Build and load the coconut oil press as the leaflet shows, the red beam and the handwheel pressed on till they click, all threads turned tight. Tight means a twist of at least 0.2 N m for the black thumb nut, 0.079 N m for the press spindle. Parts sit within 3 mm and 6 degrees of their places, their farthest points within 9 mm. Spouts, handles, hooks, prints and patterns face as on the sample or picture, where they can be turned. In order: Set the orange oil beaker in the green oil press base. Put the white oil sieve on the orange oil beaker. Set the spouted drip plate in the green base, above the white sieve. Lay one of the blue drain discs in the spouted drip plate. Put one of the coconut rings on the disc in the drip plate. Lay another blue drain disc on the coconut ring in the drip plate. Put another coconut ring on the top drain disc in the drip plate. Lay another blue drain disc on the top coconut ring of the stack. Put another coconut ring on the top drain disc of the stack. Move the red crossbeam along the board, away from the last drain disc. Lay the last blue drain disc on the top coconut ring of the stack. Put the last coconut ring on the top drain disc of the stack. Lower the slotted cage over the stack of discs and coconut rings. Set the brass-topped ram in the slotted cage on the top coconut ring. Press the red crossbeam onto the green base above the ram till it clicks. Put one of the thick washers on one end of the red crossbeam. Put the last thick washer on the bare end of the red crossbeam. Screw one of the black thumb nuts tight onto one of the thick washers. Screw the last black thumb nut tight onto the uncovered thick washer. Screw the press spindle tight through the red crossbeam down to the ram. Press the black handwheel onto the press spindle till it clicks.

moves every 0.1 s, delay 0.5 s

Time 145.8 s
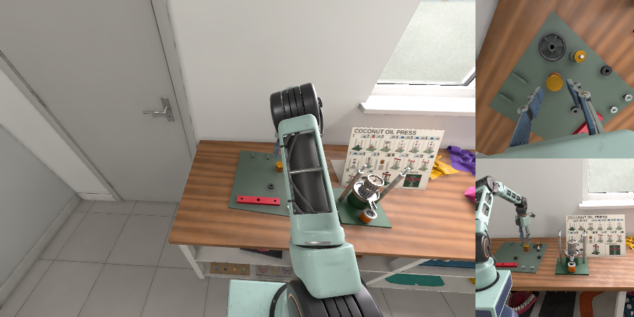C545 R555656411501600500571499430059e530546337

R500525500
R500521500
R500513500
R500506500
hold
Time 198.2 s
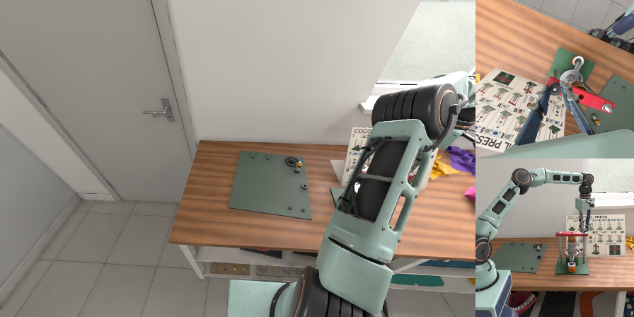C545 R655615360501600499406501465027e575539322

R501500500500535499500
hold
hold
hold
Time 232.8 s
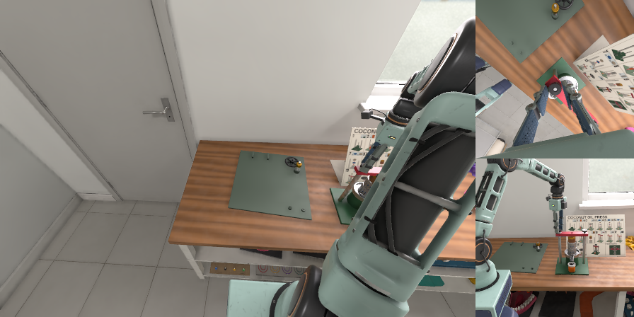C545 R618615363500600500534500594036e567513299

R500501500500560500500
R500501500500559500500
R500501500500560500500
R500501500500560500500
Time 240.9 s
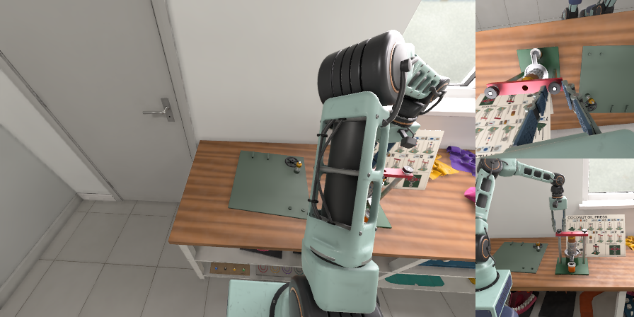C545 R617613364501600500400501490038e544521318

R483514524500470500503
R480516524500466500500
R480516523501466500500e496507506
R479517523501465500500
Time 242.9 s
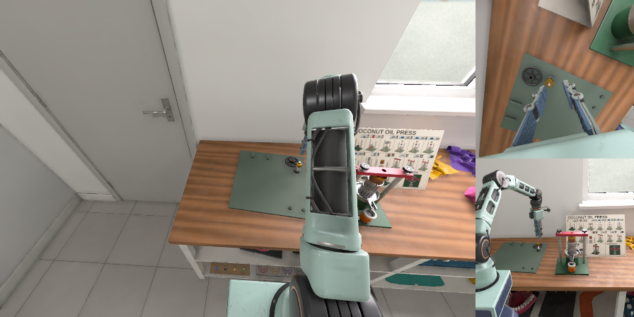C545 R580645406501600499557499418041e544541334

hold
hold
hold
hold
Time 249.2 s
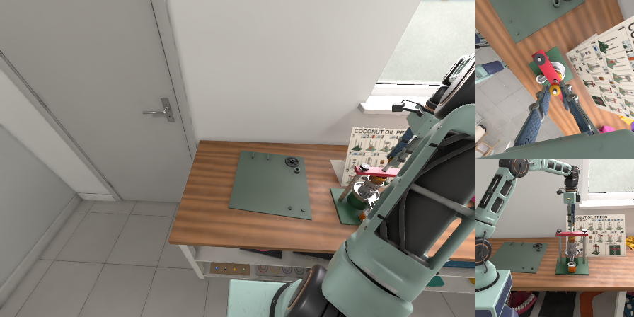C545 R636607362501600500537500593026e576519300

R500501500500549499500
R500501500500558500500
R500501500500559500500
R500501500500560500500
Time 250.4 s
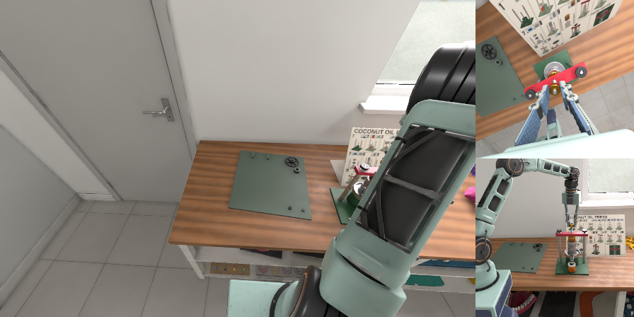C545 R636608362501600500588499453026e569520307

R499501500500559500500
R499501500500559500500
R499500500500560500500
R499500501500559499500e489507512
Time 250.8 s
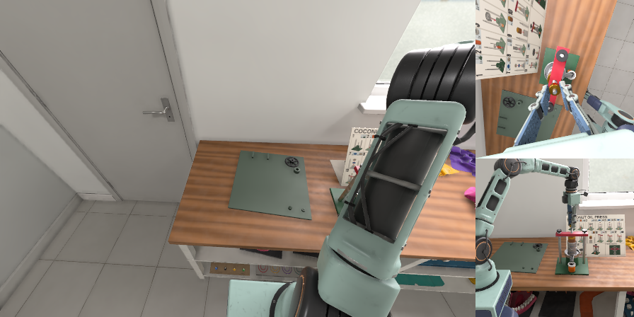C545 R636608362501600500518500402026e565522311

R499500501500559499500
R499500501500559500500
R499500501501559500500
R499501501500560499500
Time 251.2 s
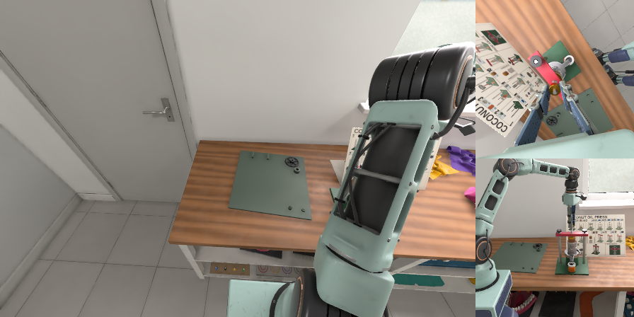C545 R636608362501600500436500423026e562524315

R499500501500555500500
R499500501500535500500
R499500501500513499500
hold
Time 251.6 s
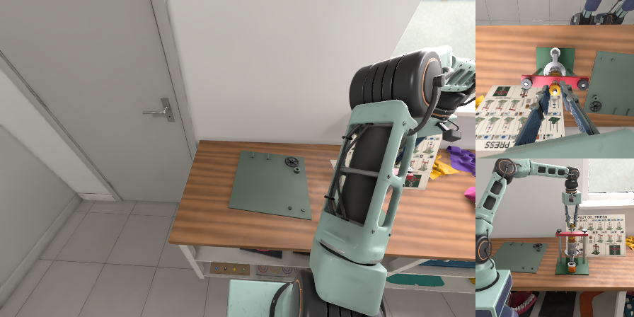C545 R636608362501600500400501502026e559528320

hold
R499500501500474500510e501498498
R499500501500450500508
R499500501500440500500
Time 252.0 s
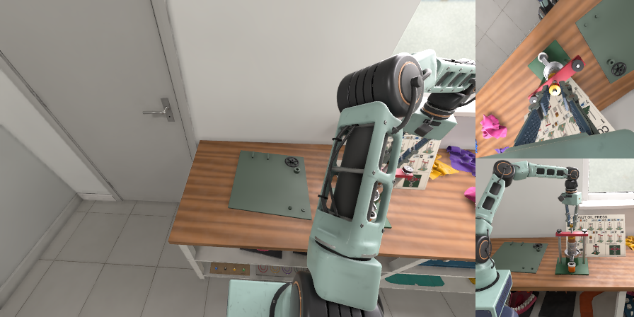C545 R636608362501600500415501553026e557530323

R501500499500439499500
R501500499500440500500
R501499499500441500500
R501500500500441500500
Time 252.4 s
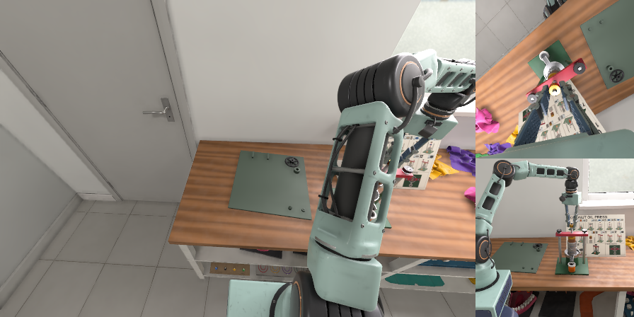C545 R636608362500600500402500520034e558529322

R500500500500440500500
R500500500500441500500
R500499500500441500500
R500500500500441500500
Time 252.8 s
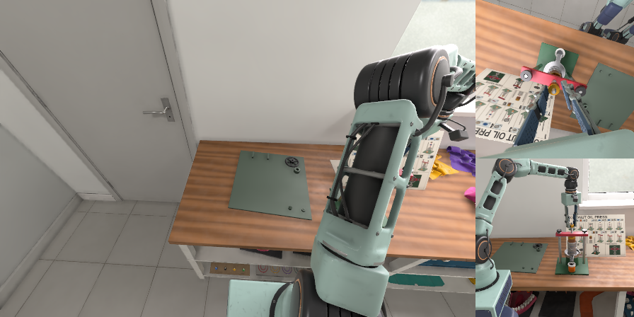C545 R636608362501600500423500436034e561525317

R500500500500441500500e506497493
R500500500500441500500
R500500500500441500500
R500499500500440500500
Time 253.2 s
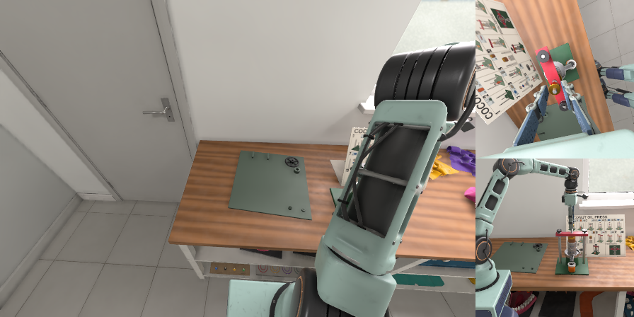C545 R636608362501600500502500400034e565522312

R500499500500440500500
R500500500500441500500
R500500500500441500500
R500500500500441500500
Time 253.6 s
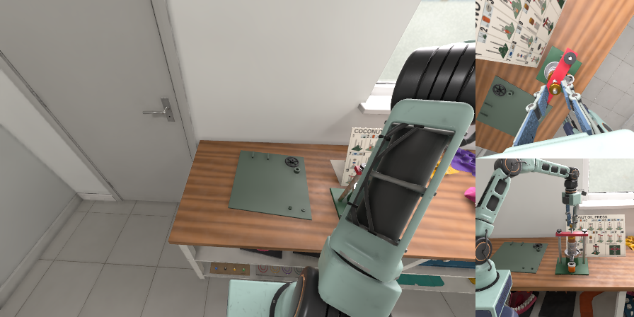C545 R636608362501600500578499438034e568520308

R500500500500440500500
R500500500500440500500
R500500500500441500500
R500500500500442500500
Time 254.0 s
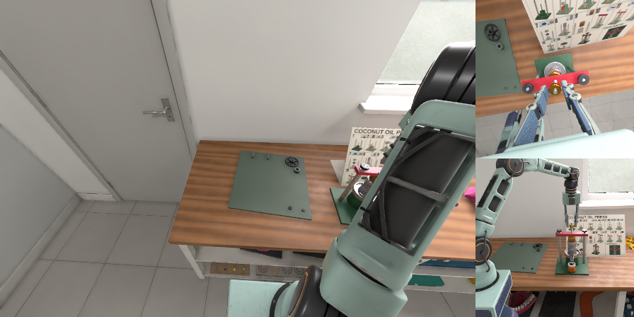C545 R636608362501600500598499522034e572519304

R500500500500449500482
R500500500500490500500
R500500500500534500500
R500500500500556500500
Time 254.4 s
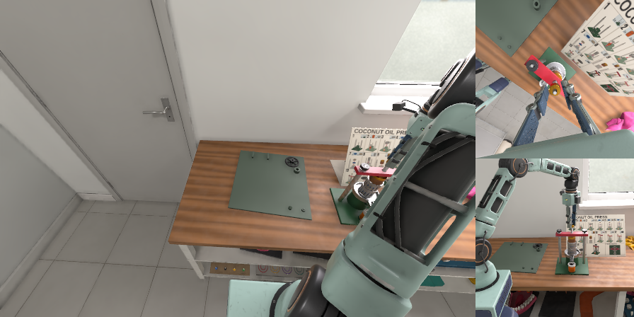C545 R636608362500600500544500590034e576519300

R500500500500560500500
R500500500500559500500
R500500500500560500500e489501511
R499500500500560500500
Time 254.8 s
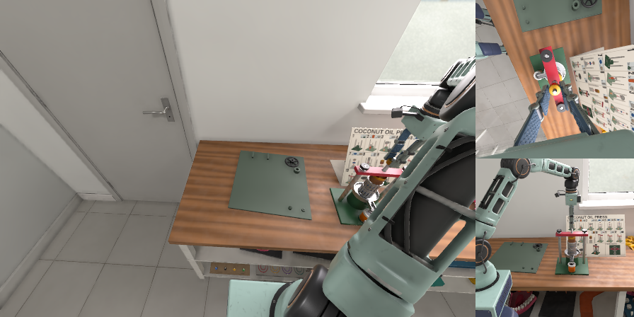C545 R636608362500600500527500596026e577519300

R499500500499559500500
R499500500500560500500
R499500500500559500500
R499500500500560500500
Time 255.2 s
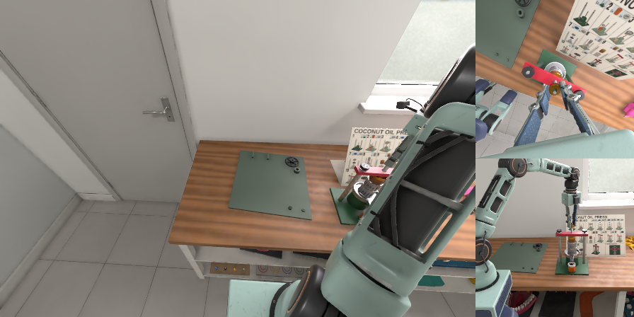C545 R636608362500600500592500539026e573519303

R499500500500560500500
R499500500500559500500
R499501500500560500500
R499501500500559501500
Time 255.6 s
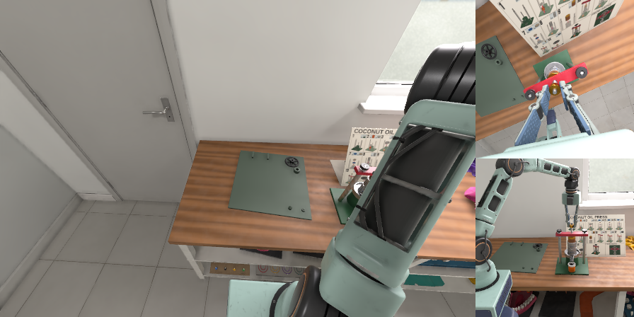C545 R636608362501600500588500453026e569520307

R498501500500559501500
R498501500500559500500e490507513
R498501501500559500500
R499501501500560500500
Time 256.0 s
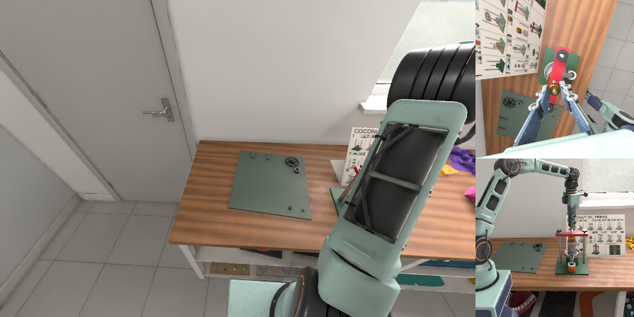C545 R636608362501600500518500402026e565522311

R499501501500559500500
R499501501500559500500
R499501501500559500500
R499501501500560500500
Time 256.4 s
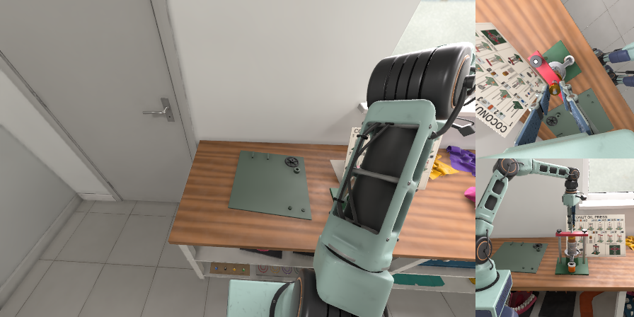C545 R636608362501600500436500423026e562524316

R499501501500556500500
R499501501500534500500
R499500501500513500500
hold
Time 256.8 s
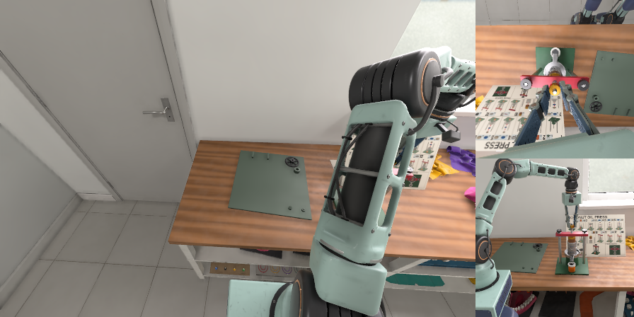C545 R636608362501600500400501501026e559528321

hold
R499500501500474500510
R499500501500450500508e505494493
R500501500500440500500
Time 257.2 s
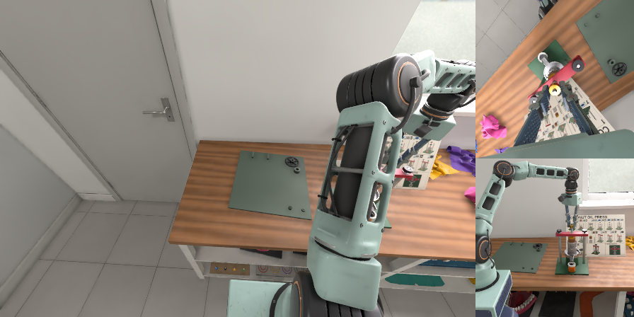C545 R636609362501600500415501553026e557530323

R501500499500440500500
R501500499500440500500
R501500500500441500500
R500500500500440500500
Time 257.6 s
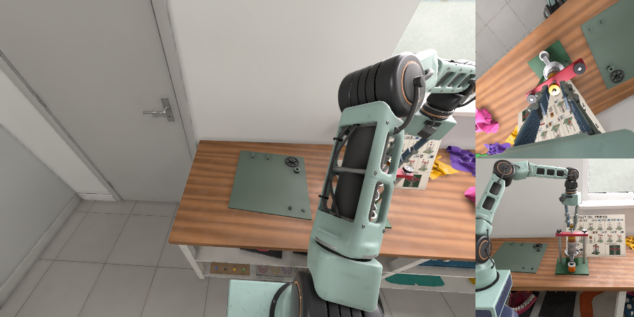C545 R636608362501600500402501520036e558529322

R500499500500441500500
R500500499500441501500
R500500500500441501500
R500500500500441500500e506496493
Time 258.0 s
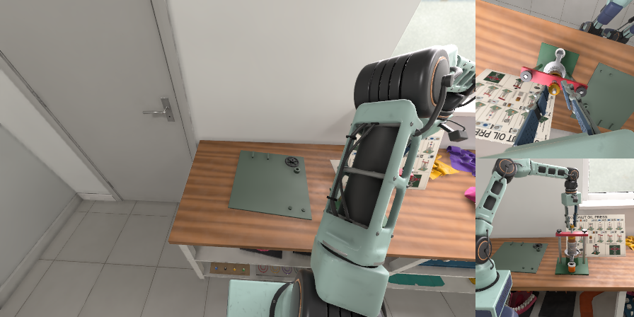C545 R636609362501600500423500436034e561525317

R500500501500440500500
R500500501500440500500
R501500500500441500500
R500500499500441500500
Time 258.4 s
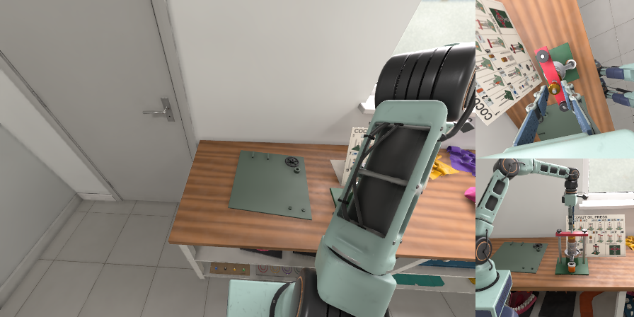C545 R636609362500600500501500400034e565522312

R499500500500441500500
R500500500500441500500
R500500500500441500500
R500500500500441501500
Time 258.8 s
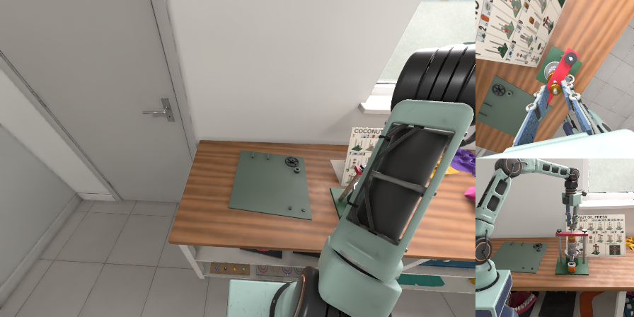C545 R636609362501600500579499438034e568521308

R500500500500440501500
R501500499500441500500
R500500500500441500500
R500499500500440500500
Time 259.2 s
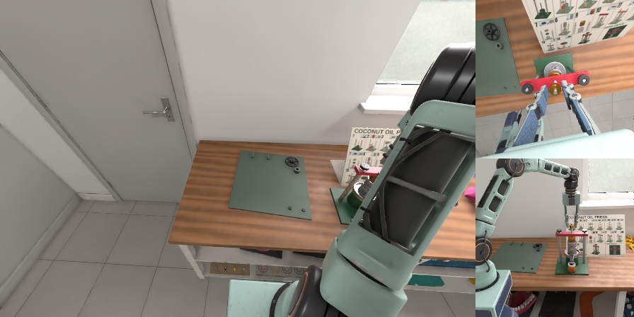C545 R636609362501600500598499522034e572520304

R500500500500449500483
R500500500501490500500
R499500500501534500500
R500500500500556500500
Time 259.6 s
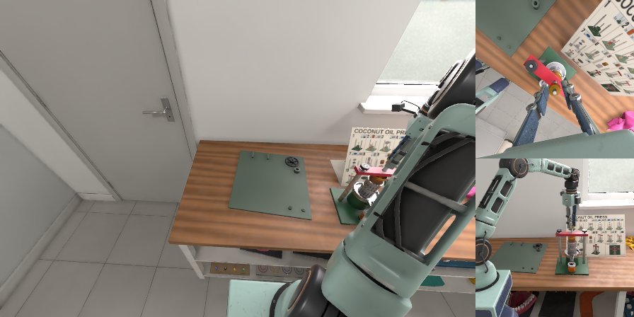C545 R636609362500600500544500590034e576519301

R500500500500560500500e489500512
R500500500500559500500
R500500500500559500500
R500500500500560500500
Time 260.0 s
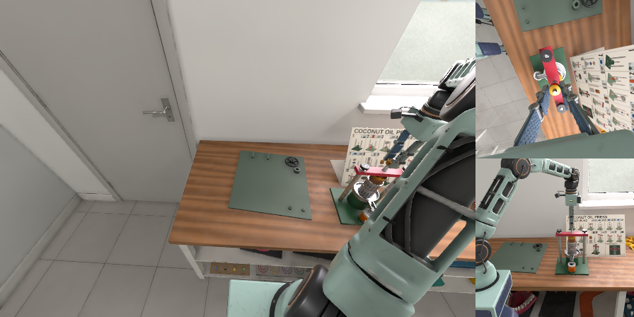C545 R636609362500600500528500596026e577519299

R499500500500559500500
R499501500500559500500
R499501500500559500500
R499501500500559500500
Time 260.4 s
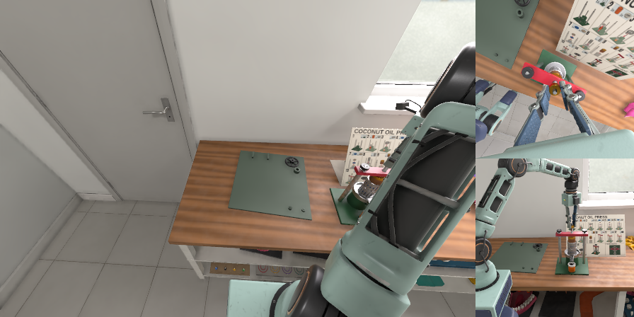C545 R636609362501600500592499539026e572520304

R499501500500560500500
R499501500500560500500
R498501500500559500500
R498501500500560500500
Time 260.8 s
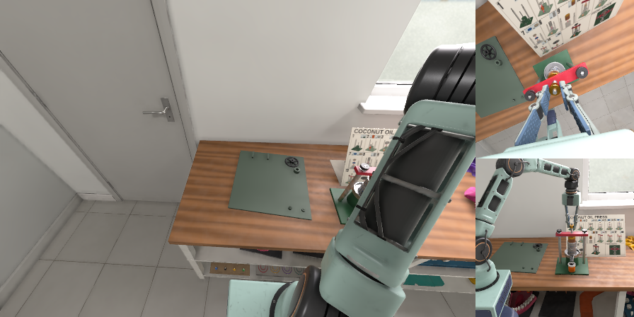C545 R636609362501600500589499454026e569520307

R498501500500559501500
R498501501500560501500e491508513
R498501501500560500500
R498501501500559500500
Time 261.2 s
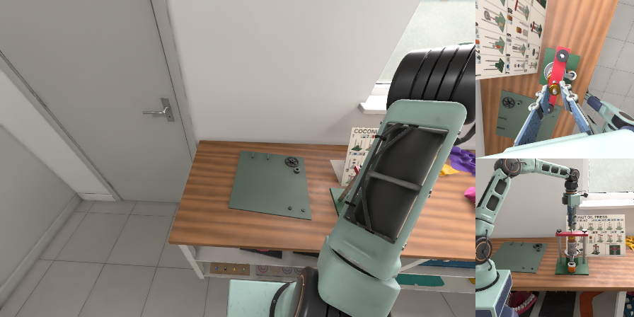C545 R636609362501600500519500402026e565522311

R498501501500559500500
R499501501500560500500
R499501501500554500500
R499501501500535500500
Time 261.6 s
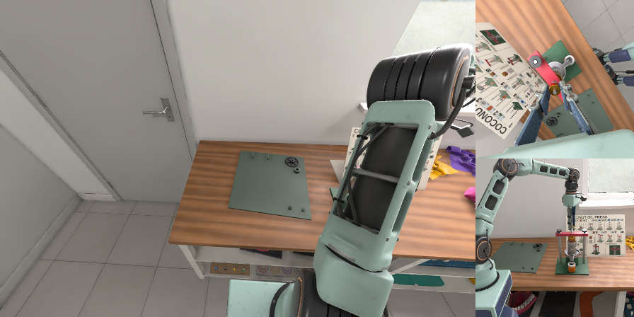C545 R636609362501600500435500424026e562525316

hold
hold
R499501501500500500500
hold
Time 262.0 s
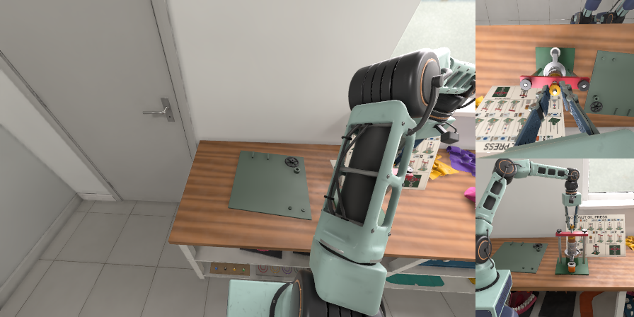C545 R636609362501600500400501500026e559528321

hold
R499501501500476500510
R499501501500453500508
R499501501500445500500
R500499500500445500500e506495492
R501499499500444500500
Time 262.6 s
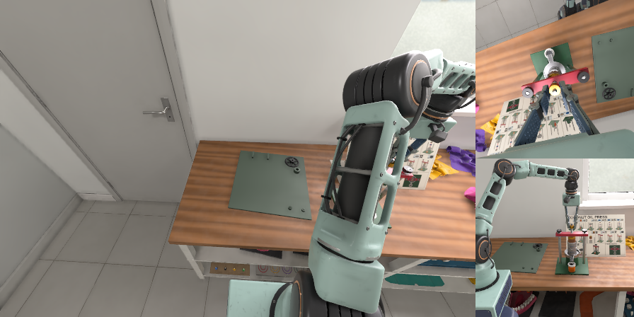C545 R636609362501600500401501511026e558528321

R501500500500445500500
R500500500500445500500
R500500500500444500500
R500500500500444500500
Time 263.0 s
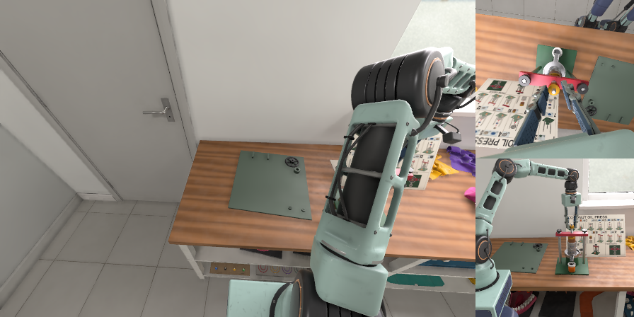C545 R636610362501600500414500449034e561526317

R500500500500445501500
R500500500500446501500
R500499500500445500500
R500500500500444500500
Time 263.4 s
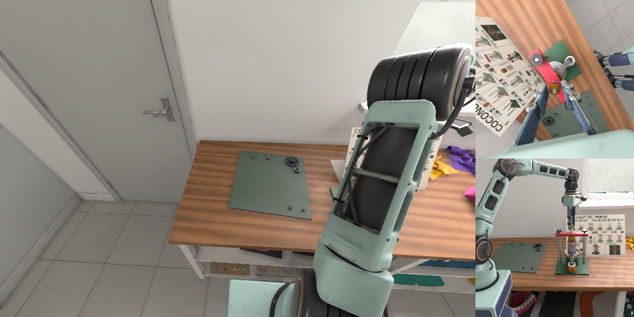C545 R636609362501600500479500402034e564523313

R500500500500445500500
R501500500500445500500
R500500500500444500500
R500500500500444500500
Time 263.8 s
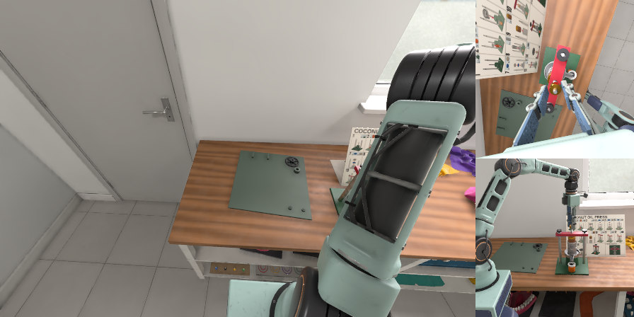C545 R636609362500600500558500419034e568521309

R500500500500445501500
R500500500500445501500e506499494
R500500500500445500500
R499500500500445500500
